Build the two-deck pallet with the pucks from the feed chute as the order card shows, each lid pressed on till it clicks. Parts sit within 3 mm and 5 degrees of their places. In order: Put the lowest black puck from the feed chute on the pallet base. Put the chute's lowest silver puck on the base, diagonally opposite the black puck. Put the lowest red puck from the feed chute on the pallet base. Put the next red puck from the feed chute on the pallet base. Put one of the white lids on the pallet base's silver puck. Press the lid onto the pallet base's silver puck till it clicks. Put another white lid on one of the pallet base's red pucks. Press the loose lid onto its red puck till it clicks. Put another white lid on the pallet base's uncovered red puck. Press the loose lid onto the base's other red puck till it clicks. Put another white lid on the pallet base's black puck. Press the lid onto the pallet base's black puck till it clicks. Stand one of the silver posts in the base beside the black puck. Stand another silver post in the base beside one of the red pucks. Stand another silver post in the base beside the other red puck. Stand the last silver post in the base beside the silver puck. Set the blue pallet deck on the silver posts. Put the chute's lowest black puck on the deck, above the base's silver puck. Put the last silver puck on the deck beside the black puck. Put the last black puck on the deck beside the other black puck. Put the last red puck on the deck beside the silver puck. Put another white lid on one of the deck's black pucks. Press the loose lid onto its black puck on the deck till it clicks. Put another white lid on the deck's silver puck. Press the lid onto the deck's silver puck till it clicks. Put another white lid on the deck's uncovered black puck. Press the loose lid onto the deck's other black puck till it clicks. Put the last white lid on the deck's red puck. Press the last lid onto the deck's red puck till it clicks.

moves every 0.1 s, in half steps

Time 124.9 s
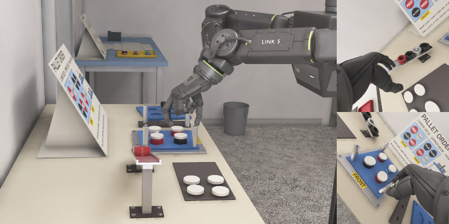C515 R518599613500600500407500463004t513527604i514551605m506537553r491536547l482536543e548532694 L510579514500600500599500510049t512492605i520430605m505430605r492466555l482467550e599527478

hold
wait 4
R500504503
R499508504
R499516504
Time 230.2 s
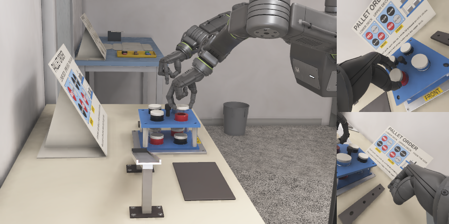C515 R502583647487596474411478461000t517537567i515540604m505537562r492534555l481533551e577530722 L512588586500600500599500511033t512485604i520440605m505439605r491464547l482464542e557516520

R502498494
hold
R503498497
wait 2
L502502501
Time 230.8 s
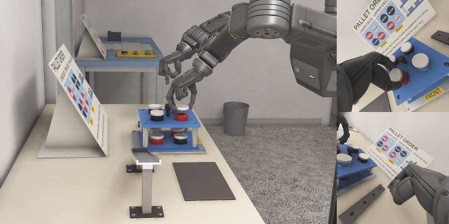C515 R502583646487596474411478461000t517537567i515540604m505537562r492534555l481533551e577530721 L512588585500600500599500511033t512485604i520440605m505439605r491464547l482464542e557516520

L500508503
L500516503
L500520500
L501518498
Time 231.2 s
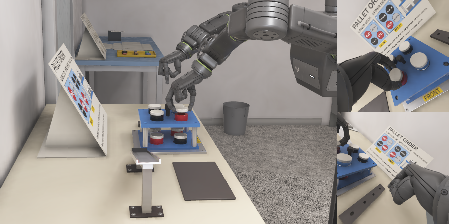C515 R502583646487596474411478461000t517537567i515540604m505537562r492534555l481533551e577530721 L512590586500600500599500511033t512485604i520440605m505439605r491464547l482464542e557518521

L503514497t500489498i500506499m501505498
Lt500496500i500502500m500502500
L504502498t500501500i500499500m500499500
Lt500501500i499498500m499499500
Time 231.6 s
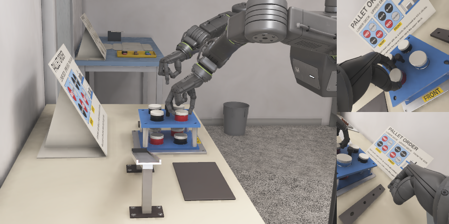C515 R502583646487596474411478461000t517537567i515540604m505537562r492534555l481533551e577530721 L512592586500600500599500511035t512487604i520439605m505438605r491464547l482464542e556519521

Lt500502500i500498500m500498500
L501498498t500502500i500498500m500498500
Lt501505500i500494500m500494500r500501501l500501501
L501492498t501504500i500493500m500494500l501503502
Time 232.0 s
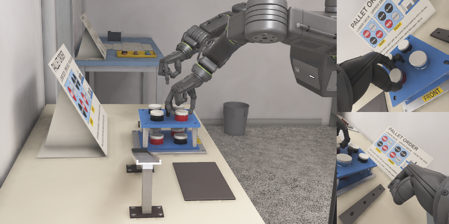C515 R502583646487596474411478461000t517537567i515540604m505537562r492534555l481533551e577530721 L512592586500600500599500511041t512489604i520436605m505435605r491464547l482464542e556519521

L503482497r500502505l501502504
L505466491t500501500r500501504l501501505
R504498495 L506454477l500500504e519472477
R506492484 L511446446r500500502l500500503e535466451
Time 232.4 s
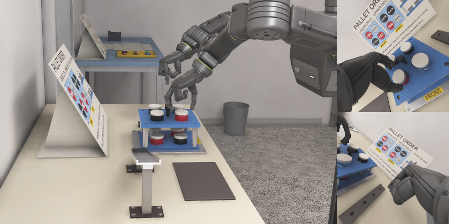C515 R502583646487596474411478461000t517537567i515540604m505537562r492534555l481533551e577530721 L512588585500600500599500510049t512492604i520430605m505430605r492466551l482467547e558517519

R509484464 L516446415t500502500i500497500m501497500l500501502e554468423
R515478429 L522454386t500507500i500492500m501492500r500500502l500500501e571480403
R520480397 L525468370t500513500i500487500m500487500l500500501e584494393
R524484374 L526482363t501516499i500487500m500483500r500500502e591508394
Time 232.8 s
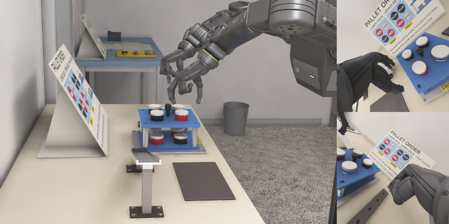C515 R503580637487596475411478461000t517537567i515540604m505537562r492534555l481533551e572528718 L515580568499600500599501510062t512498605i520423606m506423605r492466553l482467549e569512504

R526492366 L526492360t501512499i500491500e597520399
R527496364 L526498360i500493499e602526408
R529498362 L526500363t500502499r500500501
R529500362e416496394 L525500373
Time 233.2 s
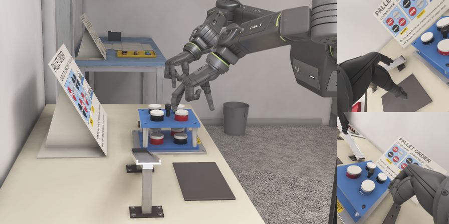C515 R507579613487596475411478461000t517537567i515540604m505537562r492534555l481533551e557526704 L519579544499600500599501510081t513510603i520412605m505411605r492466555l482467550e587516487

R528508367e423500384 L524500384
R525524380 L519500409
R522538399 L513500435e551536473
R515538429 L507498467e524528486
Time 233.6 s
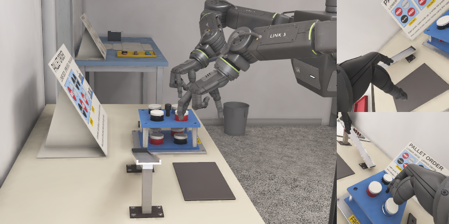C515 R511583592487596475411478461000t517537567i515540604m505537562r492534555l481533551e545527686 L522579527500600500599500510081t513510603i520412605m505411605r492466555l482467550e601523478

R510528456 L503498487
R504514483
R504506495 L503498503
hold
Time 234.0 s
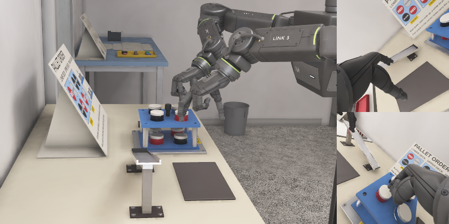C515 R512586586487596475411478461000t517537567i515540604m505537562r492534555l481533551e542530680 L522579525500600500599500511081t513510603i520412605m505411605r492466555l482467550e602525477

hold
hold
hold
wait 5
R501498506 L501498506
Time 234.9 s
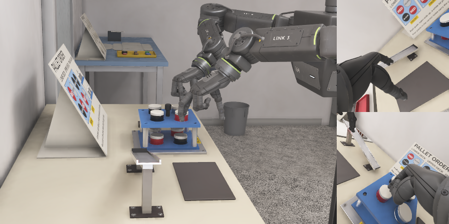C515 R512587586487596475411478461000t517537567i515540604m505537562r492534555l481533551e542530680 L522579525500600500599500511081t513510603i520412605m505411605r492466555l482467550e602525477

hold
hold
hold
R503500503 L503498503
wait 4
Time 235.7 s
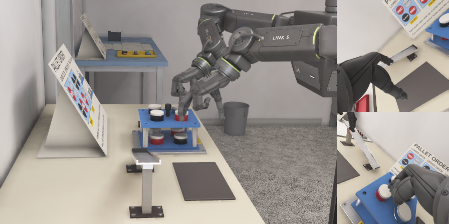C515 R512587586487596475411478461000t517537567i515540604m505537562r492534555l481533551e542530680 L522579525500600500599500511081t513510603i520412605m505411605r492466555l482467550e602525477

hold
R502506501
R502514501
R502522501
R503528503500498500500
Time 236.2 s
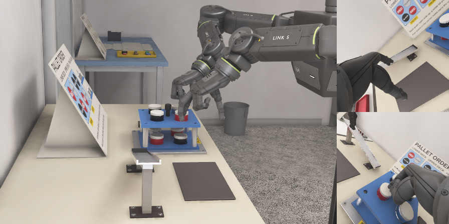C515 R512589586487596475411478461000t517537567i515540604m505537562r492534555l481533551e542532680 L522579525500600500599500511081t513510603i520412605m505411605r492466555l482467550e602525477

R503530503
R503528503
R503530503
Ri500501500
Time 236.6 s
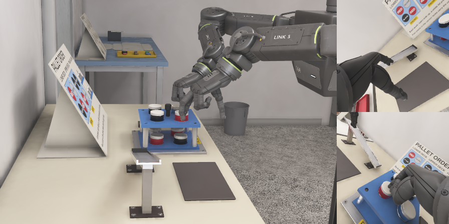C515 R513591586486595474411476460000t517537567i514541605m505537562r492534555l481533551e542534680 L523578525500600500599500511081t513510603i520412605m505411605r492466555l482467550e602525477

R499528502503500497500
hold
R500518500i499500500
R502506501e499490494
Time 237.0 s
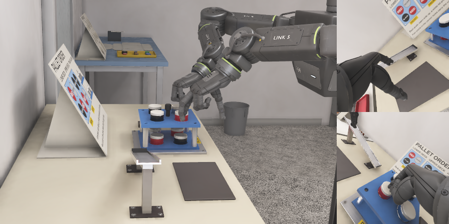C515 R512591586486596474411477460000t517537567i514540604m505537562r492534555l481533551e542534680 L522579525500600500599500511081t513510603i520412605m505411605r492466555l482467550e602525478

R500494503e500486497 Le503496500
R502480507i500501500e503478503
R501454527
R501434552
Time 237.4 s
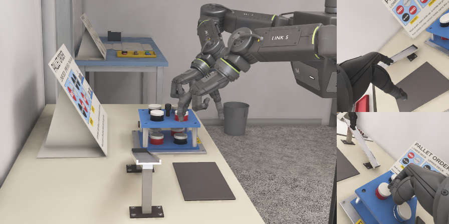C515 R512586588488596475411478460000t517537567i515539604m505537562r492534555l481533551e542530681 L522579525500600500599500510081t513510603i520412605m505411605r492466555l482467550e602524478

R500436588
R495454615i500501500e561472605
R494476633e574486614
R491490639i500501500e584496612
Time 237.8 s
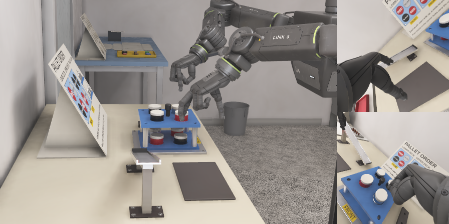C515 R511579607487596475411478460000t517537567i515538604m505537562r492534555l481533551e552525698 L522579525500600500599500510081t513510603i520412605m505411605r492466555l482467550e602524478

R492496641i500501500e594506609
R492498641e598512598
R493498643i499502501e605518590
R494500638e602518574
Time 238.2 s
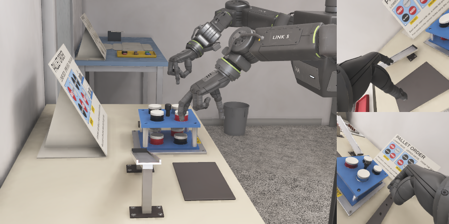C515 R509579631487596475411478460000t517537567i515538604m505537562r492534555l481533551e569527716 L522579525500600500599500511081t513510603i520412605m505411605r492466555l482467550e602524478

R494500633i500501501
R494498620i500501500
R495498597i500501500
R498498568
